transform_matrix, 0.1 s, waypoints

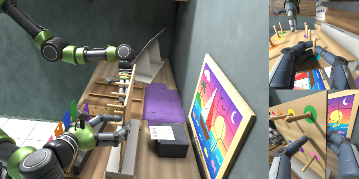R 622 -389 227, 92 38 0, 38 -92 0, 31, tips 0 -24 146, 12 24 147, -12 24 147. L 655 -177 163, -11 -96 -25, 11 24 -97, 2, tips 0 10 145, 12 -9 146, -12 -8 147. Base. Camera 565 -845 614, 16 85 -50, 99 -13 9
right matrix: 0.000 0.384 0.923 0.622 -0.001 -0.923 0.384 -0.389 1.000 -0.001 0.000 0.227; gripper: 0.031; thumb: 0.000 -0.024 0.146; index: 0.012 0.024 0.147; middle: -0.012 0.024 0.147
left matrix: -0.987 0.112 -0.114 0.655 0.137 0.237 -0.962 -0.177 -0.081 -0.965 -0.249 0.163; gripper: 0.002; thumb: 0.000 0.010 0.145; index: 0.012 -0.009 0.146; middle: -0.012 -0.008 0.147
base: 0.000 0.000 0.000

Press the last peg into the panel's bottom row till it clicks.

right matrix: 0.000 0.381 0.925 0.618 0.000 -0.925 0.381 -0.388 1.000 -0.001 0.000 0.227; gripper: 0.016; index: 0.012 0.020 0.146; middle: -0.012 0.020 0.146
left matrix: -0.988 0.110 -0.110 0.661 0.134 0.240 -0.961 -0.177 -0.079 -0.964 -0.252 0.164; gripper: 0.000; thumb: 0.000 -0.013 0.132; index: 0.012 0.010 0.136; middle: -0.012 0.013 0.136
base: 0.000 0.000 0.001
